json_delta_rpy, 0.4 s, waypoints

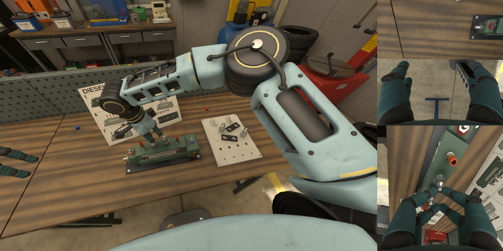R 432 54 181, 11 -22 -97, 90 43 0, 6, tips 18 -11 131, 19 11 130, -19 5 129, -19 -6 129. L 315 398 306, 0 0 -100, 0 -100 0, 112, tips 19 66 131, 19 -66 131, -19 -66 131, -19 66 131. Base. Head -13 52. Camera 126 -15 596, 61 -14 -78, -22 -98 0

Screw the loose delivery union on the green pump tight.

{"right": {"position": {"x": -16.7, "y": 2.8, "z": 0.2}, "rotation": {"roll": -0.1, "pitch": -0.1, "yaw": -61.7}, "grip": 0.00, "thumb": {"thumb_x": 0.0, "thumb_y": 12.8, "thumb_z": -6.2}, "index": {"index_x": -1.0, "index_y": -15.0, "index_z": -6.5}, "middle": {"middle_x": 0.0, "middle_y": -12.5, "middle_z": -6.5}, "ring": {"ring_x": 0.0, "ring_y": 13.0, "ring_z": -7.0}}, "left": {"position": {"x": 0.4, "y": 0.4, "z": -0.2}, "rotation": {"roll": -0.1, "pitch": 0.0, "yaw": 0.0}}, "base": {"forward": 0.1, "left": 0.0, "turn_left": 0.0}}
